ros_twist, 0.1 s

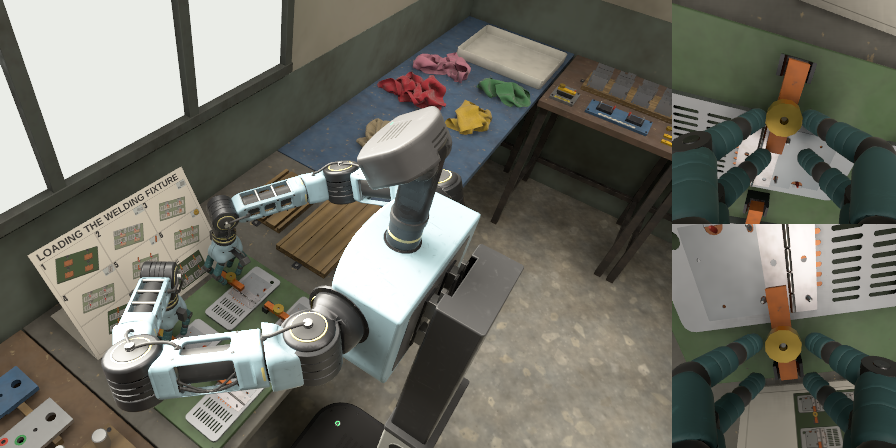R 508 -11 34, 0 0 -100, 13 99 0, 32, tips 18 -24 131, 19 24 131, -19 24 131, -19 -24 131. L 475 212 33, 0 0 -100, 24 -97 1, 25, tips 18 20 131, 19 -21 131, -19 -18 131, -19 19 131. Base. Camera -150 628 1139, 34 -62 -70, -82 -56 10

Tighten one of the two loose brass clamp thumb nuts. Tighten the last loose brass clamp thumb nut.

right_twist: {linear: {x: 0.000, y: 0.000, z: 0.000}, angular: {x: 0.00, y: 0.00, z: 0.00}}
right_gripper: {position: 0.031}
right_thumb: {thumb_x: 0.000, thumb_y: 0.000, thumb_z: 0.000}
right_index: {index_x: 0.000, index_y: 0.000, index_z: 0.000}
right_middle: {middle_x: 0.000, middle_y: 0.000, middle_z: 0.000}
right_ring: {ring_x: 0.000, ring_y: 0.000, ring_z: 0.000}
left_twist: {linear: {x: 0.000, y: 0.000, z: 0.000}, angular: {x: 0.00, y: 0.00, z: 0.00}}
left_gripper: {position: 0.026}
left_thumb: {thumb_x: 0.000, thumb_y: 0.022, thumb_z: 0.001}
left_index: {index_x: 0.000, index_y: -0.021, index_z: -0.003}
left_middle: {middle_x: 0.000, middle_y: 0.014, middle_z: 0.000}
left_ring: {ring_x: 0.000, ring_y: -0.011, ring_z: 0.000}
cmd_vel: {linear: {x: 0.000, y: 0.000}, angular: {z: 0.00}}
